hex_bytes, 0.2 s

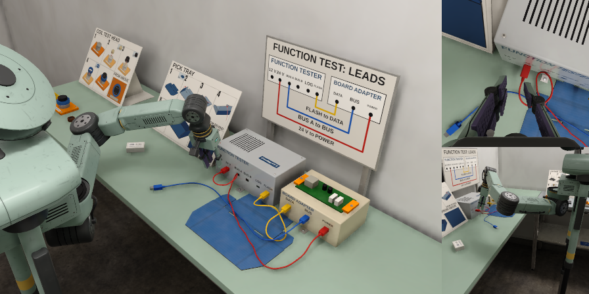R -23 811 1192, 22 95 24, 88 -8 -48, 31. Base. Camera 909, 0 53 85, 100 0 0

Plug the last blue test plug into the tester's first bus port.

79C72F79A82281B445BD7800800800
